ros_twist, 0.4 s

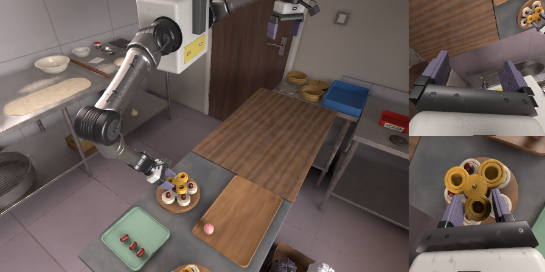R 160 -389 896, 67 28 -69, 39 -92 0, 52. L 449 -8 1462, 0 -2 -100, -68 -74 2, 94. Base. Camera 563 -977 1740, -30 71 -64, 91 41 3

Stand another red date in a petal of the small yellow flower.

right_twist: {linear: {x: 0.000, y: -0.014, z: 0.071}, angular: {x: 0.00, y: -0.03, z: -0.22}}
right_gripper: {position: 0.047}
left_twist: {linear: {x: 0.000, y: 0.000, z: 0.000}, angular: {x: 0.00, y: 0.00, z: 0.00}}
left_gripper: {position: 0.094}
cmd_vel: {linear: {x: 0.000, y: 0.000}, angular: {z: 0.000}}
